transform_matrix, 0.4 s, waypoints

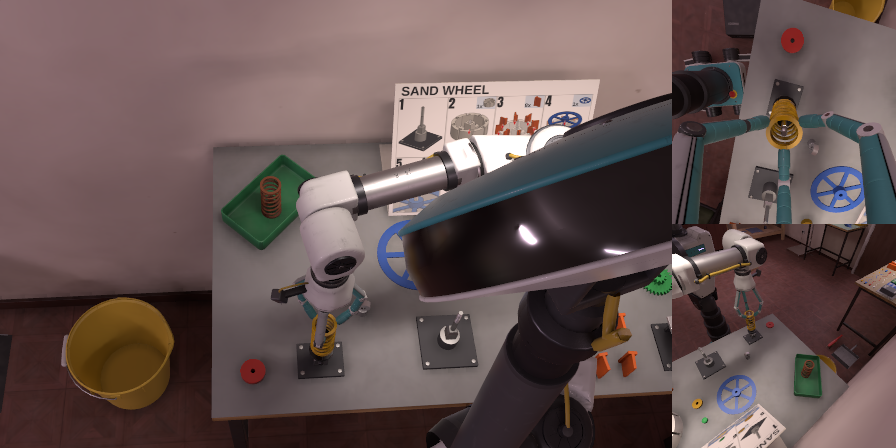R 373 -22 187, -1 0 -100, 82 -57 0, 39, tips 0 -26 199, 23 13 199, -22 13 199. Base. Camera -70 229 1415, 44 -25 -87, -40 -91 6
matrix: 0.570 0.822 -0.006 0.373 0.822 -0.570 -0.001 -0.022 -0.004 -0.004 -1.000 0.187; gripper: 0.039; thumb: 0.000 -0.026 0.199; index: 0.023 0.013 0.199; middle: -0.022 0.013 0.199
base: 0.000 0.000 0.000

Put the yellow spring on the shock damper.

matrix: 0.563 0.827 0.001 0.373 0.827 -0.563 0.000 -0.022 0.001 0.001 -1.000 0.167; gripper: 0.024; thumb: 0.000 -0.019 0.197; index: 0.014 0.008 0.196; middle: -0.012 0.006 0.196
